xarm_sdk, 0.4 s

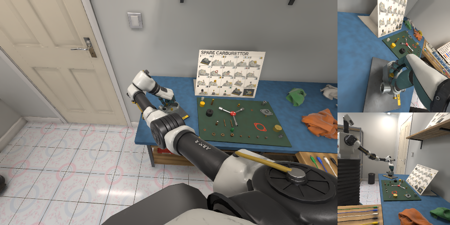R 588 -278 105, -1 -5 -100, -24 -97 5, 10, tips 14 33 124, 23 60 126, 5 58 125, -10 42 56, -22 42 51. Base. Head -26 49. Camera 69 -36 694, 58 -28 -76, -43 -90 0
arm.set_servo_cartesian([587.6, -277.6, 104.8, 177.0, 0.0, -14.2])
arm.set_gripper_position(93)
arm.move_thumb(14.2, 33.4, 123.7)
arm.move_index(23.5, 59.9, 125.5)
arm.move_middle(5.5, 57.8, 124.5)
arm.move_ring(-10.2, 42.5, 55.8)
arm.move_little(-21.9, 42.1, 50.7)
base.move(0.0, 0.0, 0.0)
head.move(-25.7, 48.8)

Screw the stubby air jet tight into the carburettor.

arm.set_servo_cartesian([588.4, -277.3, 104.7, 177.1, 0.1, -7.1])
arm.set_gripper_position(121)
arm.move_thumb(14.2, 31.7, 123.8)
arm.move_index(23.5, 61.3, 125.6)
arm.move_middle(5.5, 59.3, 124.6)
arm.move_ring(-10.5, 42.8, 55.8)
arm.move_little(-21.5, 42.1, 50.6)
base.move(0.0, 0.1, 0.0)
head.move(-25.6, 48.7)
